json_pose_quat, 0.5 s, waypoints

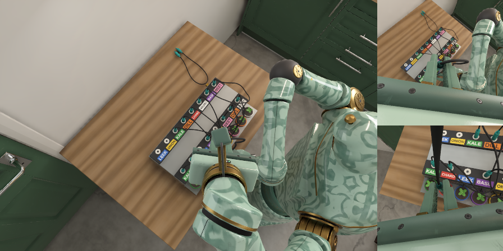R 450 147 196, 66 12 -74, 18 -98 0, 12. L 490 165 541, 17 -69 -70, -97 -26 1, 12. Base. Camera 522 321 1030, 8 -32 -95, -92 -38 5
{"right": {"position": [0.450, 0.147, 0.196], "rotation": [0.031, -0.929, -0.086, -0.358], "gripper": 0.012}, "left": {"position": [0.490, 0.165, 0.541], "rotation": [0.239, 0.733, -0.562, 0.301], "gripper": 0.012}, "base": [0.000, 0.000, 0.000]}

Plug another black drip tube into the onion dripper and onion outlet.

{"right": {"position": [0.450, 0.146, 0.197], "gripper": 0.000}, "left": {"position": [0.496, 0.177, 0.537], "gripper": 0.000}}
